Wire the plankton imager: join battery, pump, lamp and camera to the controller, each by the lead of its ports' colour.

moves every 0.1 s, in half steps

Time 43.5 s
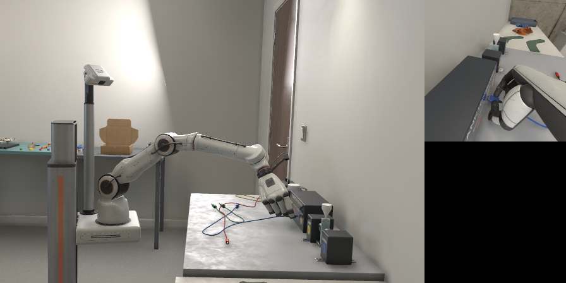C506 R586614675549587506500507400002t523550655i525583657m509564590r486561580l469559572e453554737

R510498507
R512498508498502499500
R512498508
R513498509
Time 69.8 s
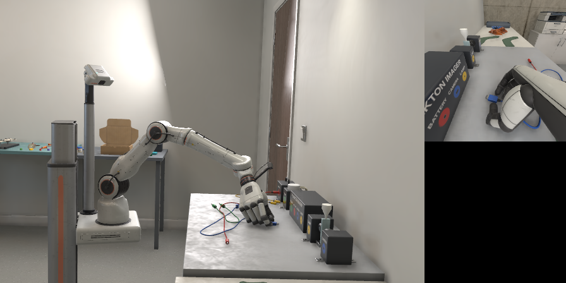C506 R566623674552584487476500403013t524542655i525591656m509561605r486557593l470556584e442541743

R497510501
R499498502t500502500i500498500
Rt499504501i500496501
R500498500t499504500
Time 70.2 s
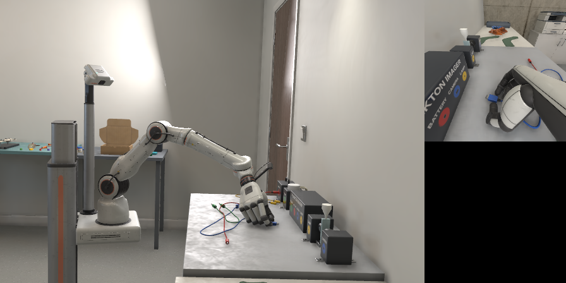C506 R566623674552584487476500403011t525544655i525590656m509561605r486557593l470556584e442541743

Rt499504500i500495500
Rt500503500i501495500
Ri500495500
Rt500503500i501495500
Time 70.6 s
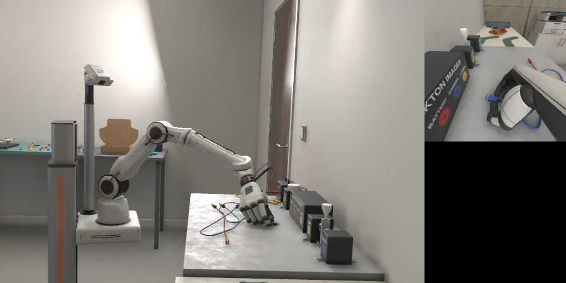C506 R566623674552584487476500403004t525547655i526585657m509561605r486557593l470556584e442541743

Rt500499500i500499500
R497500501498500499500t500503498i501496498m500500498r500500498l500500499
Rt500507497i501493496m500500495r500500496l500500496
R497500501t500509496i501491495l501500496
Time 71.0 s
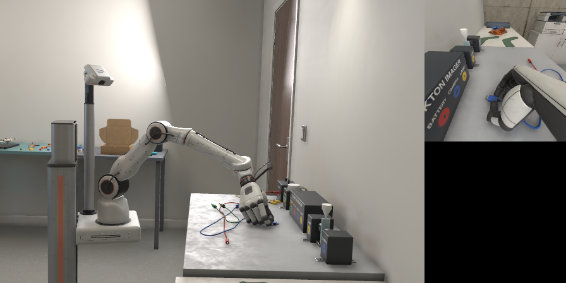C506 R566623674552584487476500403003t525548654i526583656m509561603r486557592l470556583e442541743

Rm500500495r500500496l501501496
Rt501510496i502490496m500500496r500500496l501501496
Rm500500496r500500496
Rm500500496r499501496l500501497
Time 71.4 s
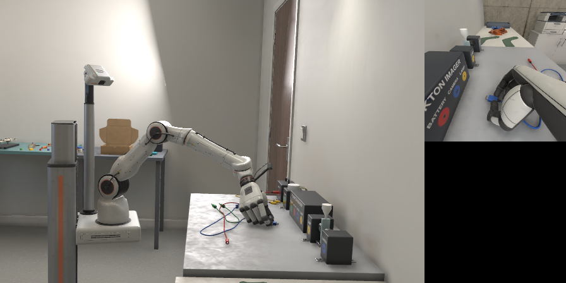C506 R566624674552584487476500403002t525548654i526582656m509562597r487557586l470557578e442541743

Rm500500496r499501496l500501497
Rm500500496r500501496l500501497
Rm500500496r500501497l500501497
R500492500
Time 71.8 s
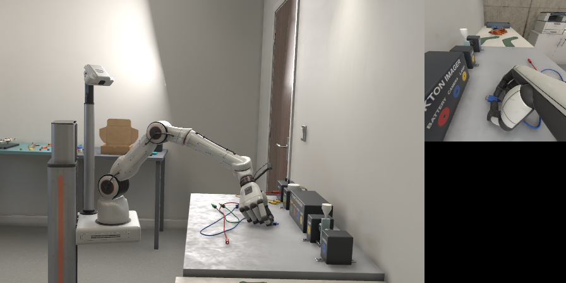C506 R566624674552584487476500403002t525548654i526582656m509562592r486558582l469558574e442541743

R500480500m500502497r499502498l500501498
R500458500500498500500t501508497i501492496
R498438499500494500500t500505499i500495498l500501499
R499440497501484503500t500504499i500496498m500501499r500502499
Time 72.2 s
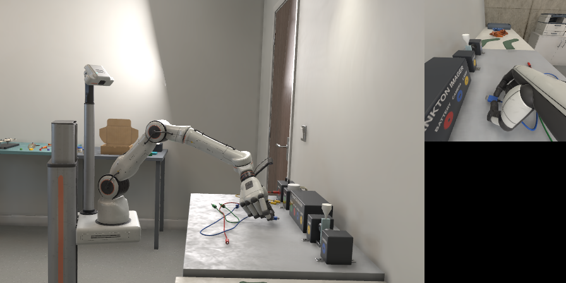C506 R566616674552584488478500403003t525548654i526582657m509564589r486559580l469559572e440539744

R505456493504472505500
R520482492504470505500
R538504494503476502500
R542520499502484501500t501506498i501494497
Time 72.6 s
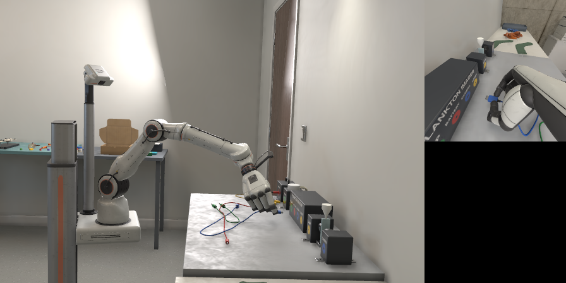C506 R571612673550586500497501400004t524548655i525583657m509564589r486561579l469560572e440540741

R533518501t501507497i501493496
R521510502t501508497i502492496
Rt501509496i502491495
Rt501505498i501494497
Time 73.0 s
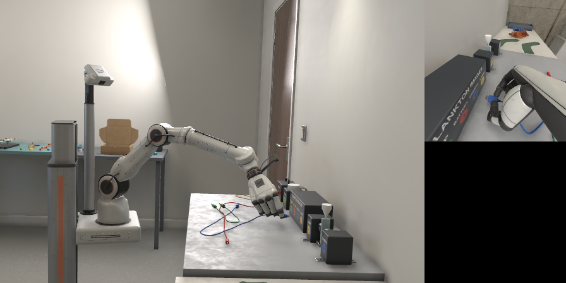C506 R576615674550587501500502400003t524548654i526582657m509564589r486561579l469560572e444544739

Rt500504499i500496498
hold
R504500501499500497500
R512500503502502494500t501504498
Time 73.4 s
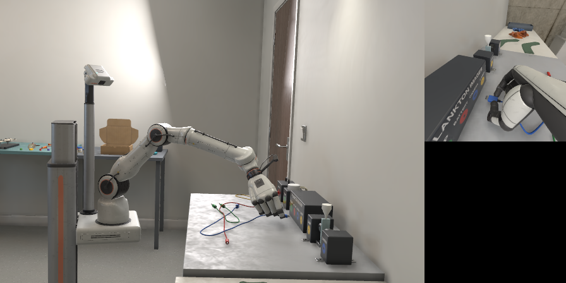C506 R577615673551586501500501400004t524548655i525583657m509564589r486561579l469560572e444544739

R518500505503504492500
R521498505502504489500
R521498505501502491500
R518498502
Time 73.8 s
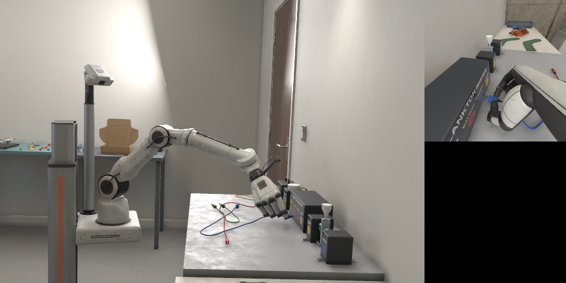C506 R582615674556583502498503400004t524548654i525583657m509564589r486561579l469560572e446546739

R513496502499500497500
R512496501
R509496501
R508498503
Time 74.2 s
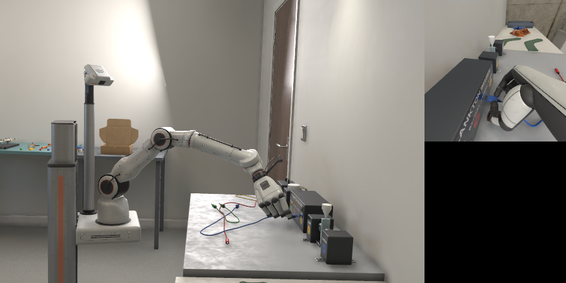C506 R585615674557582502498503400004t524548654i525583657m509564589r486561579l469560572e448548739

R504496501
R502496501i501495498
Rt501506498i501494497
Rt501507498i501493497
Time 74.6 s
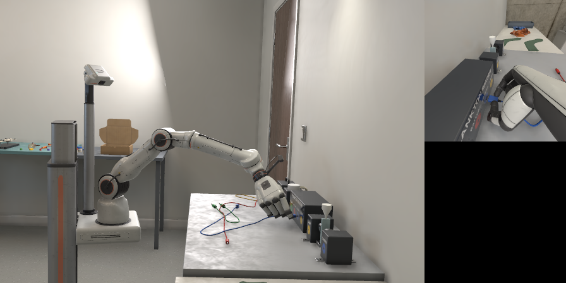C506 R585615674557582501498503400004t524548654i526583656m509564589r486561579l469560572e449548739

Rt502508497i502492496
R501498503t503517493i503484492m500499503r500500501l501499502
Rt505527486i506474484r500499502
R502498504500502500500t505532482i507470479m500500502r500500501l501499501
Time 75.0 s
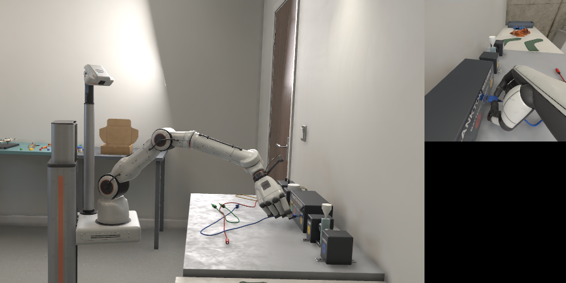C506 R585615674557582501498503400003t524549654i525583657m509563591r486560581l469559573e449548739

R504498505t505533481i507469478m500500499r499500499l500500499
R504498505i507468478r499501498
R507498505497502501500m500500498
hold
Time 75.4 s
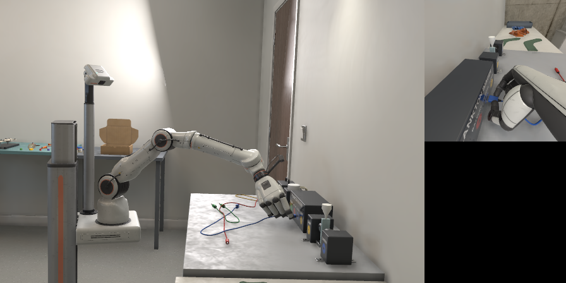C506 R586615674557582500496503400002t523550654i526583657m509563590r485561580l468559573e449549739

R505498506500500500500
hold
hold
hold
Rt508531482i507467476
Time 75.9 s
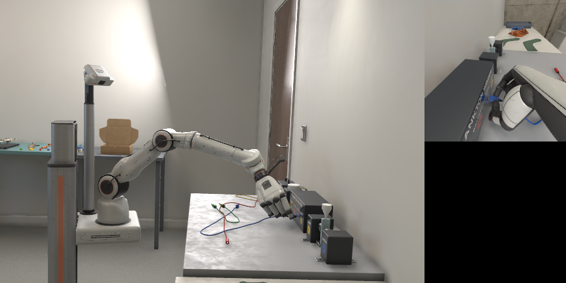C506 R586615674557582500496503400002t522551653i526583657m509564589r485561580l468559572e450549739

hold
R503498507500502500500
R503498507500506500500
R503498509500508500500
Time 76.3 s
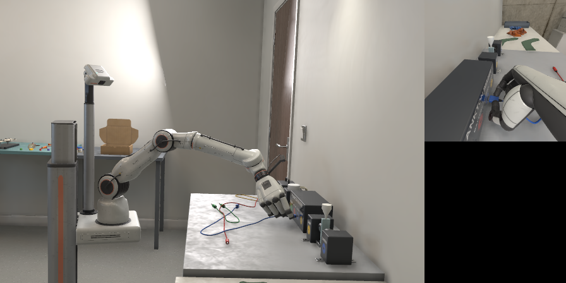C506 R586615675557582498492503400002t522550653i526583657m509564589r485561580l468559572e450550740

R504498508498508499500
R507498507498506499500
R509498508
R512498508499500502500
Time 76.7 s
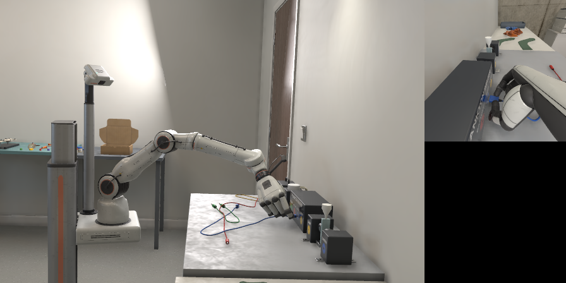C506 R587615675557582496488503401002t522550653i526584657m509564589r485561580l468559572e451551740

R512498508t509531482
R513498509500500500500
R513498509
R516498509t507531482i507467477
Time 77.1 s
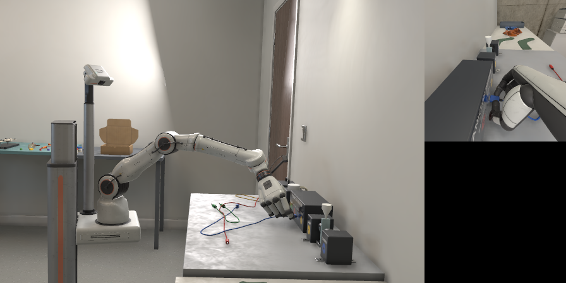C506 R587615675557582495487503401001t521551653i525584657m509564589r485561580l468559572e453553740

R518496510
R519496511
R519496511498500499500
R519498511
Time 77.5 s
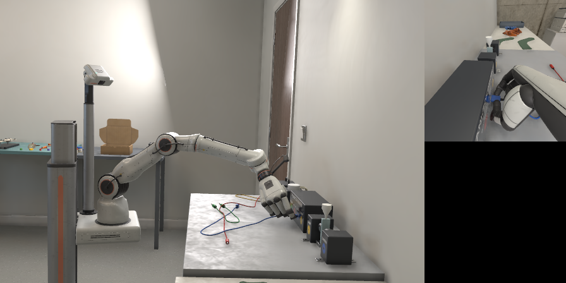C506 R589615675557582495486503401000t519553651i525585658m509564589r485561580l468559572e454554740

hold
R510498510499498502500t510528485
R506498509
R503498509
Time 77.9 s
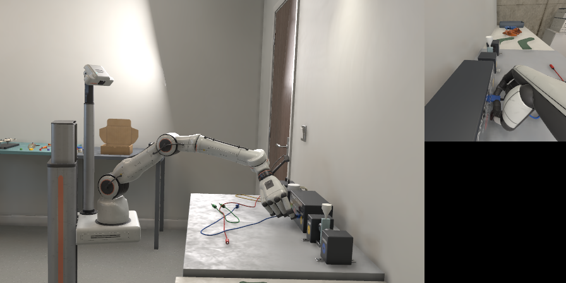C506 R589615675557582495487503401000t519553651i526585658m509564589r485561580l468559572e454554740

hold
hold
R508498510
R510498510
R513498509
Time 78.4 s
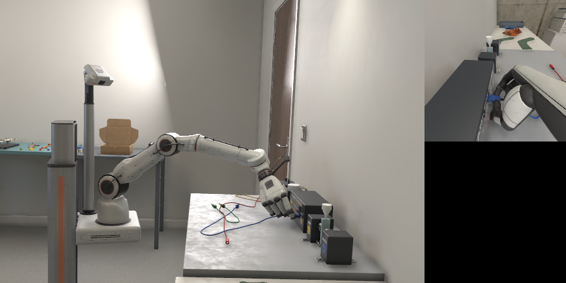C506 R589615675556582495486503401000t519553651i526585658m509564589r485561580l468559572e454554740

R516498509
hold
hold
R510498507
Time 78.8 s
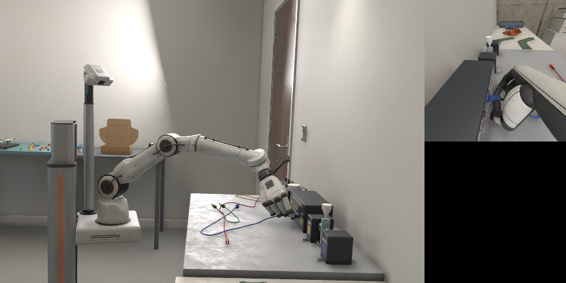C506 R589615675557582495486503401000t519553651i525585658m509564589r485561580l468559572e455555740

R507498507
hold
R507498507
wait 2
R504498505
R499500502499500502500t507522490i505473484
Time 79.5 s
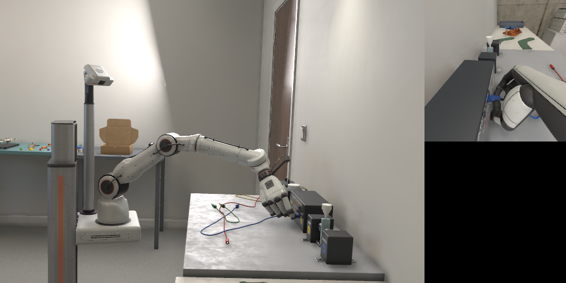C506 R589615675557582495487503401000t519553651i526585658m509564589r485561580l468559572e454554740

Rt502508497i501490496
Rt499500500i500501500
R501500503t500499500
Rt500498500i500502500
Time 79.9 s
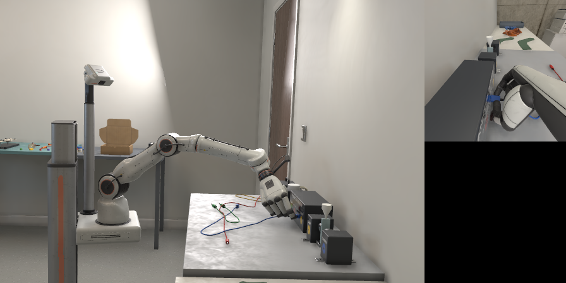C506 R589615675556583495486503401002t519552652i525586658m509564589r485561580l468559572e454555740

Rt501497500i500502500
Rt501494500i499505499m500499503r500499502l500499502
Rt503494501m500499508r500498506l500500504
Rt503495502m500497510r500498505l501498504
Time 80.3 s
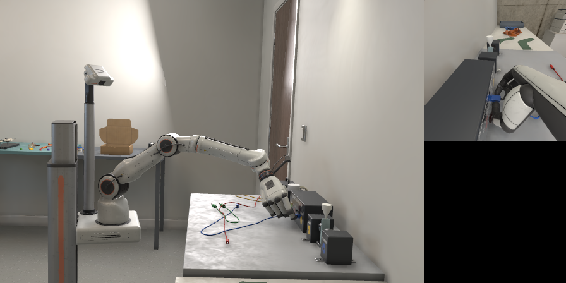C506 R589615675556583495487503401009t520546652i525591657m509563592r485560582l468558574e455555740

Rt504497502i500500499m500499510r500498509l502498507
R497494501m500500508l501499505
R490486500m500501506r500499507l500500504
R478474500t501501501i500498500r500500504l501499504
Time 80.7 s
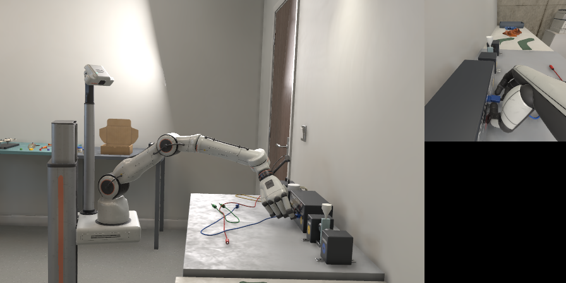C506 R588615675556583495487503401012t524543654i525591656m509562604r486557591l469557581e454554740

R460458499t500504500i500497499m500500501r500500502
R440450500500504500500t500502500i500498500m500500501r500500501
R424456501500518500500t500503499i500497499m500500499
R420470503501532503500t501507497i501492497m500500496r500500496l500501497
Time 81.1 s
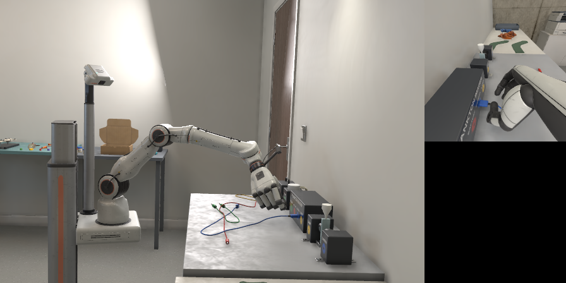C506 R577606675556582491481503402008t524546654i525589656m509561605r486557594l470555584e444543743

R425484507501538503500t501500500i500498500m500501500r501500500l500500501
R432488507501538503500t500497501i500502501m500500502r500500501
R436492505501540503500
R436492505501540503500
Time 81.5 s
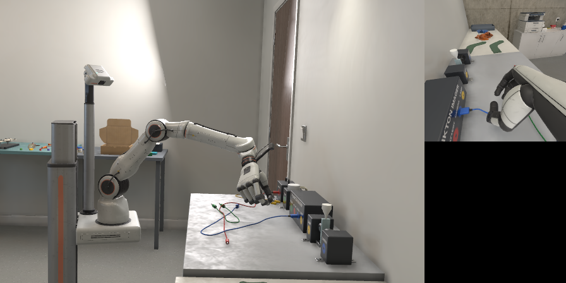C506 R561603675552582477455503411008t525545654i525588656m509561605r486557594l470555585e440539746

R435494506501540503500
R436494505501540503500
R438494506501540503500
R438494506502540504500
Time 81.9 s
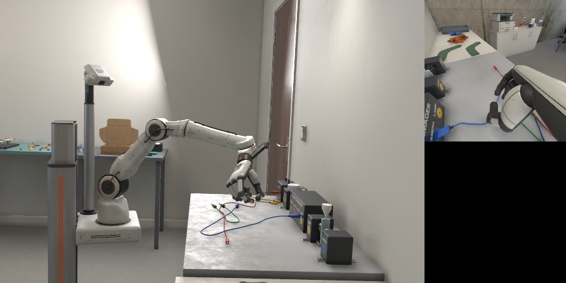C506 R547602675543583464431504428009t525545654i525589656m509561605r486557594l470555585e440538748

R438492506502540504500
R439492504501540503500
R442494504501538503500
R447496503501536503500
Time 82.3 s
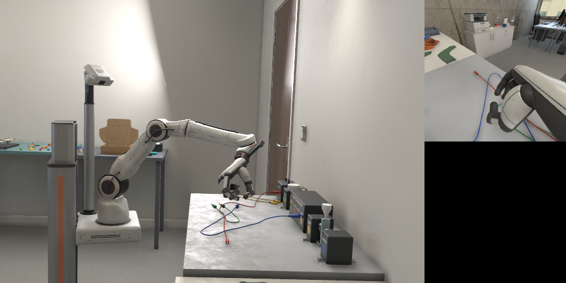C506 R534600676530584454414504450009t525545654i525589656m509561605r486557594l470555585e441539748

R457496502501530503500
R467498502502522501500
R480500501502512501500
hold
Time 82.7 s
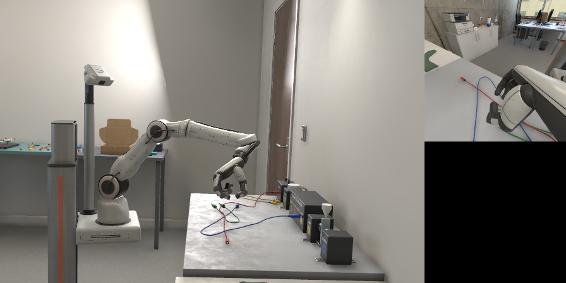C506 R526600676522584451407504464009t525545654i525589656m509561605r486557594l470555585e442540747

hold
hold
B500499500
B500493500
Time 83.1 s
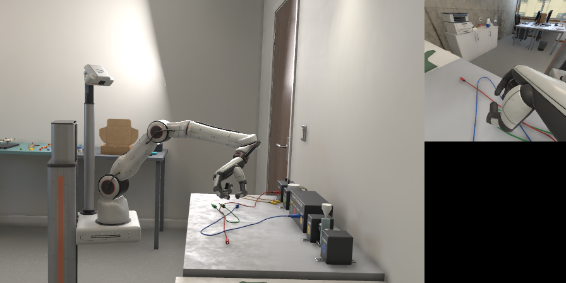C506 R526600676521584451406503465009t525545654i525589656m509561605r486557594l470555585e442540747

B500480500
B500466500
B500453500
B500445500
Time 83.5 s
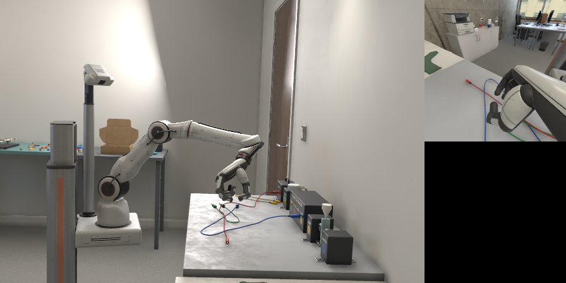C506 R529600663521584450406503465009t525545654i525589656m509561605r486557594l470555585e445540734

B500440500
B500440500
B500442500
B500446500
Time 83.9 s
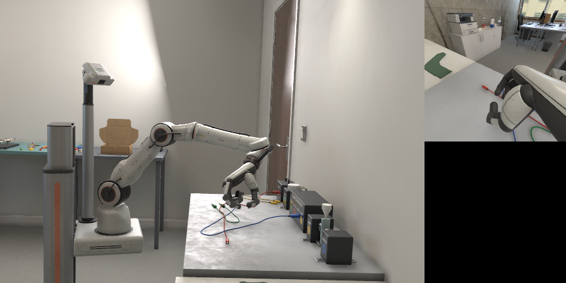C506 R536600638521584451406503465009t525545654i525589656m509561605r486557594l470555585e452540709

B500456500
B500469500
B500483500
hold
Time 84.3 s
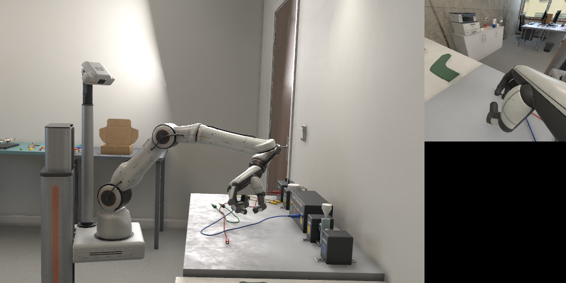C506 R540600624521585451406503465009t525545654i525589656m509561605r486557594l470555585e455540695

hold
hold
hold
hold
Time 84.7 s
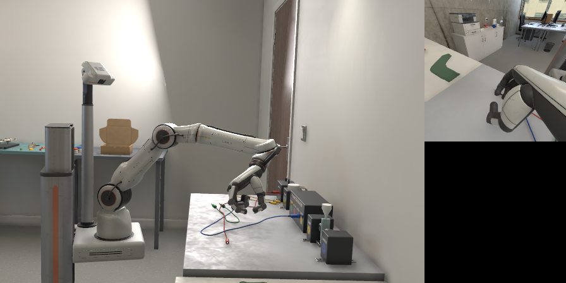C506 R540600624521584451406503465009t525545654i525589656m509561605r486557594l470555585e455540695

hold
hold
R487504501500508500500
R474510502500516500500
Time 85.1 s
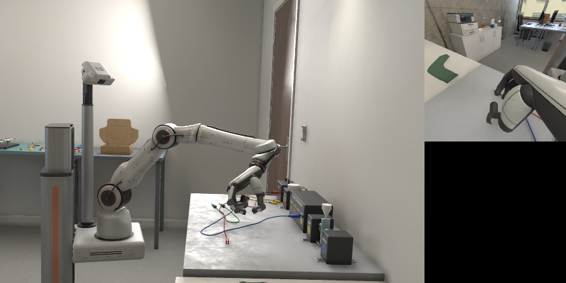C506 R538601624519584450405503469009t525545654i525589656m509561605r486557594l470555585e456540695

R463516501500522500500
R456520501500526500500
R451528501500530500500
R451536498500530500500
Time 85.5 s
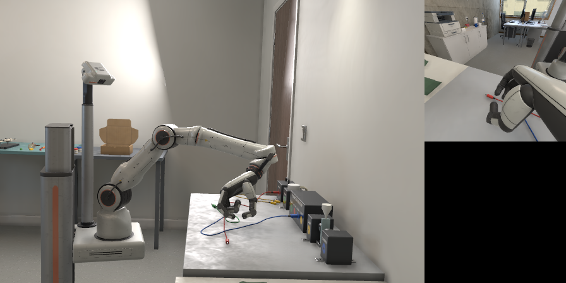C506 R528606624509584447401504488009t525545654i525589656m509561605r486557594l470555585e456541693

R458544491500526500500
R467546487502518501500
R480542486502510501500
R492528490
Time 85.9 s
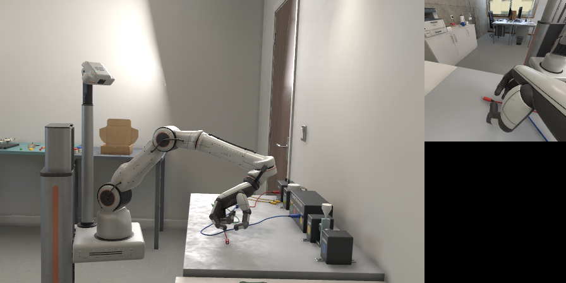C506 R522616621503584446400503499009t525545654i525589656m509561605r486557594l470555585e457543690

R496514495500502500500
hold
hold
hold
R497498498
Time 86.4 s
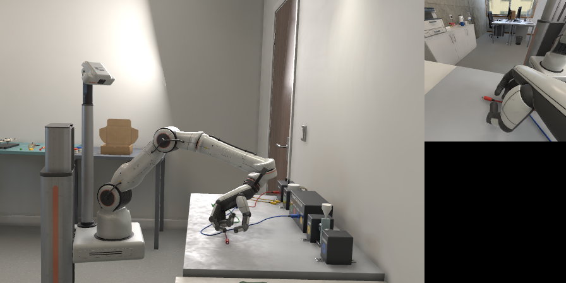C506 R522617621503584446400503500009t525545654i525589656m509561605r486557594l470555585e458543690

R495500494
R494502491503500499500
R496504492
R496504492
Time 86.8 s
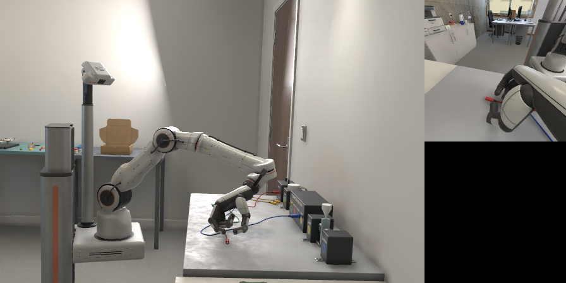C506 R522618619503585447400504500009t525545654i525589656m509561605r486557594l470555585e457543689

R494502491
R494502491503498499500
R494502491
R496502492
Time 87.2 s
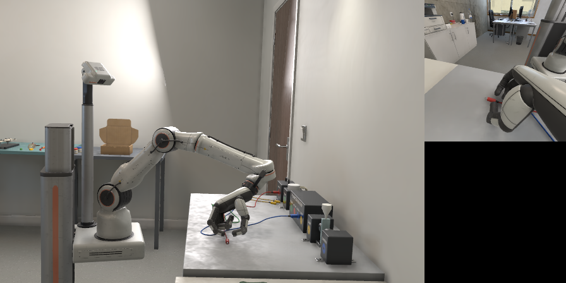C506 R521619617503586448400504499009t525545654i525589656m509561605r486557594l470555585e457543688

R495504494
R495506494
R496506495
R497508498
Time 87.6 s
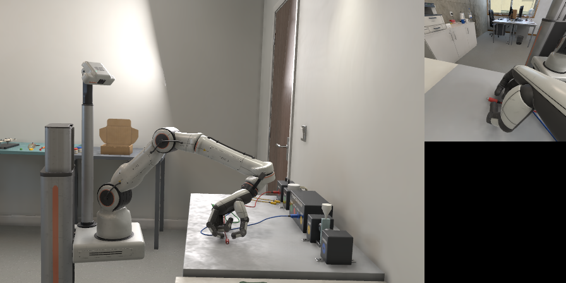C506 R520621615503586449400504499009t525545654i525589656m509561605r486557594l470555585e457544687

R497508498502500501500
R498508499
R497508501
R499508502
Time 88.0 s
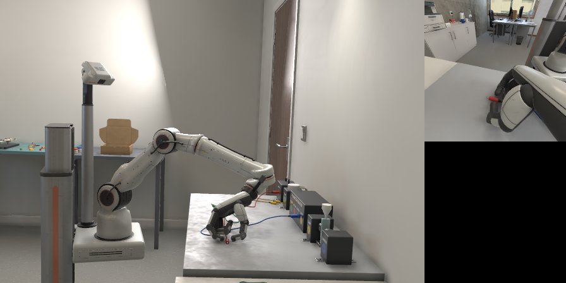C506 R520623615503586449400503500009t525545654i525589656m509561605r486557594l470555585e458544687

R499508502
R497508501
R497510501
R499498502t500506500i500496501
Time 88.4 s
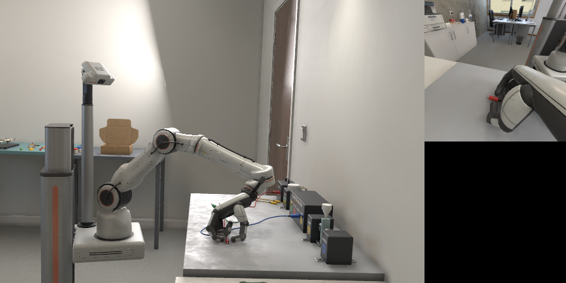C506 R520624615503586449400503499009t525545654i526588656m509561605r486557594l470555585e458545686

hold
hold
Rt500503500i500495500
Ri500495500
